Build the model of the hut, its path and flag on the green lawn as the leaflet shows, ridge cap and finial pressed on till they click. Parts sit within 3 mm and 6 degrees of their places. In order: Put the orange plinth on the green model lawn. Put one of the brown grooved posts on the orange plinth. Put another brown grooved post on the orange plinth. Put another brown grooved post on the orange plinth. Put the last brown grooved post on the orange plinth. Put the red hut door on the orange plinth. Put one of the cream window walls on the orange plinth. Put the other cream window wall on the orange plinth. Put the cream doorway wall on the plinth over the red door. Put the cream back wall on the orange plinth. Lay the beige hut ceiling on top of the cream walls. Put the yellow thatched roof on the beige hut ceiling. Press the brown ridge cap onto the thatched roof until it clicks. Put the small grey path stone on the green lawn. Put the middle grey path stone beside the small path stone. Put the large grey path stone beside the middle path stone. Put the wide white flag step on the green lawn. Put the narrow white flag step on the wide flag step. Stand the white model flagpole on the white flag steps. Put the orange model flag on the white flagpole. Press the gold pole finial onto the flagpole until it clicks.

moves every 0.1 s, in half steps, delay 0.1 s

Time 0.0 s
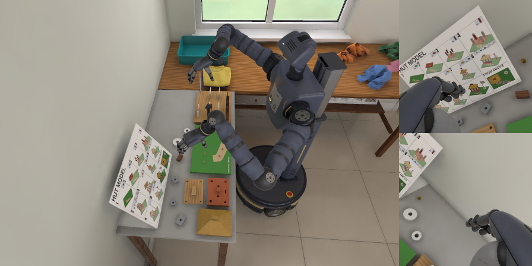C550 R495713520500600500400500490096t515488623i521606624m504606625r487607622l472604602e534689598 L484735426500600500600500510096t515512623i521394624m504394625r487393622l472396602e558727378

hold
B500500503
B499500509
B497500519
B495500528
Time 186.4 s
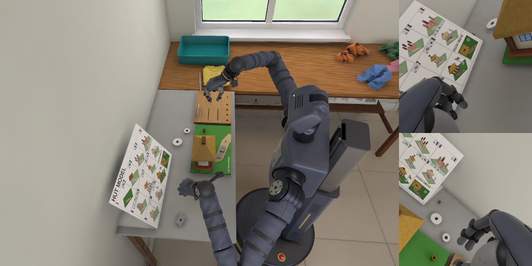C550 R511718488500600500400500503021t515529624i524564625m506565625r490540566l479539560e590698540 L480765379497600498571500430028t515483624i515423625m506457574r490460566l479461560e526743292

L458566434501468499500
L458572446501472499500
L465566464503478500500
L479550484501488501500
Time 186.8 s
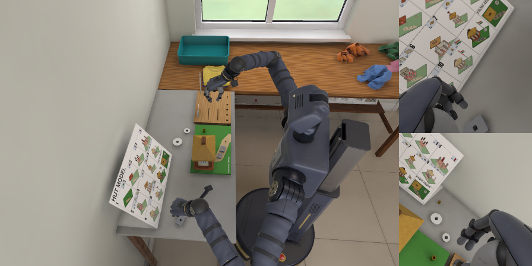C550 R511718488500600500400500503021t515529624i524564625m506565625r490540566l479539560e590698540 L471780364500600499586500449028t515483624i515423625m506457574r490460566l479461560e535736284

L490530496500496500500
L497512500500498500500
hold
hold
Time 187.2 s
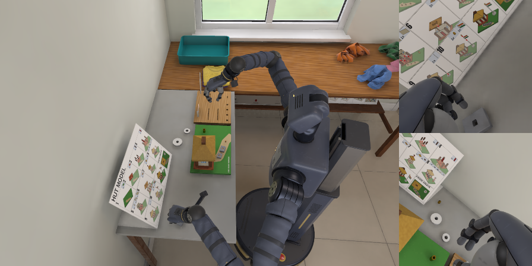C550 R511718488500600500400500503021t515529624i524564625m506565625r490540566l479539560e590698540 L467787362500600500589500454028t515483624i515423625m506457574r490460566l479461560e536739285

hold
L501506501
L501514501
L501518499
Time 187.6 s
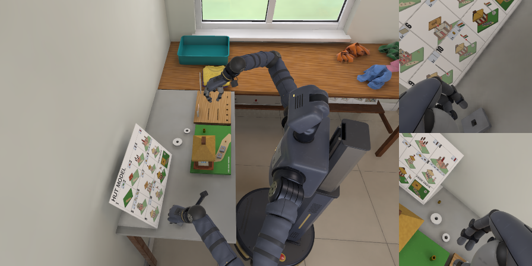C550 R511718488500600500400500503021t515529624i524564625m506565625r490540566l479539560e590698540 L468788362500600500589500454028t515483624i515423625m506457574r490460566l479461560e536739285

L501518499
L500516500
L500512500
L501506501
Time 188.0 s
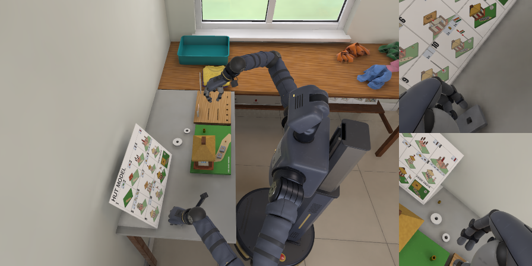C550 R511718488500600500400500503021t515529624i524564625m506565625r490540566l479539560e590698540 L468792362500600500589500454028t515483624i515423625m506457574r490460566l479461560e536741285

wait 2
L500500500t500496500i500505500
Lt500495500
Lt500495500i500506500
Lt500496500i500506500
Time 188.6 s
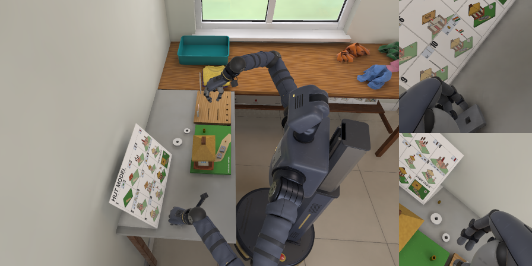C550 R511718488500600500400500503021t515529624i524564625m506565625r490540566l479539560e590698540 L468792362500600500589500454023t515480624i515427626m506457574r490460566l479461560e537741285

Lt500496500i500506500
Lt500496500i500506500
Lt500500499i500502500
Lt500496499i501506498m500500499
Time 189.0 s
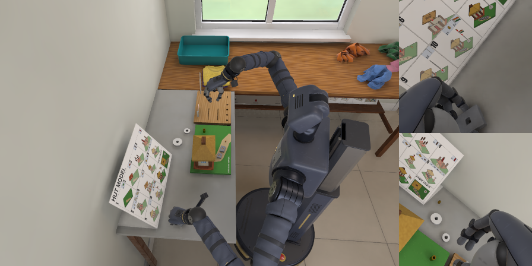C550 R511718488500600500400500503021t515529624i524564625m506565625r490540566l479539560e590698540 L468792362500600500589501454018t515477625i515431626m506457574r490460566l479461560e537741285

Lt501491498i502510497m500500497r500500498l500500498
Lt501488498i502512497r500500497
Lm500500497l501500497
Lm500500497r500500497
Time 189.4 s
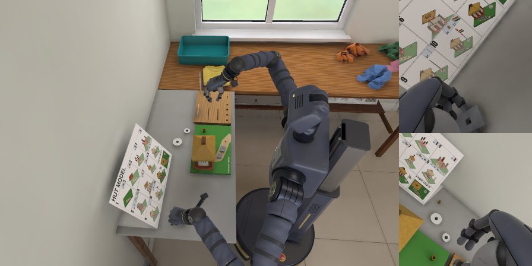C550 R511718488500600500400500503021t515529624i524564625m506565625r490540566l479539560e590698540 L468792362500600500589500454017t515477624i516433625m506457572r490460564l479461558e537741285

Lm500500497r500500497l501499497
Lm500500497r500500497
hold
Lm500500497r500500497l500500498
Le493482499
